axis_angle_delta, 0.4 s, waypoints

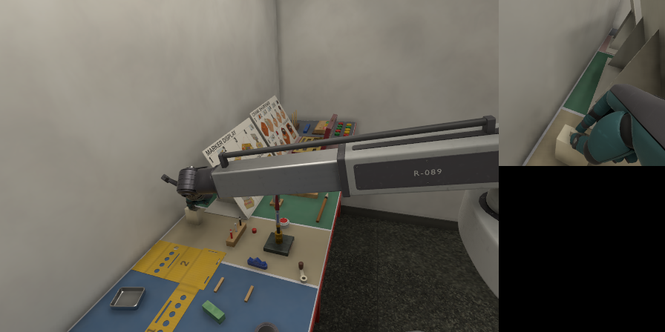R 907 -120 879, 46 -3 -89, -7 -100 0, 0, tips 17 45 122, 16 61 122, 6 37 84, -8 29 70, -16 30 60. Base. Camera 397 574 1413, 33 -84 -43, -94 -32 -9

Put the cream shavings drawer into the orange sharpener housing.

position: -1.8 0.6 4.6; rotation: -0.12 0.08 0.99 3.5; thumb: 0.1 1.7 -0.8; index: 0.2 -1.4 -0.4; middle: 0.0 -0.2 -0.4; ring: 0.0 0.0 -0.5; little: 0.0 0.0 -0.2
base: 0.0 0.0 0.0
